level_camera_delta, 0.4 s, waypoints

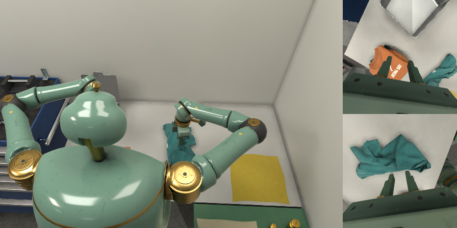R 30 981 740, -9 100 -3, 15 -2 -99, 30. L -338 912 806, 0 100 0, 91 0 40, 43. Base. Camera 1131, -1 74 68, 100 1 0

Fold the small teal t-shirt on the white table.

R489535492501529500500 B500500500
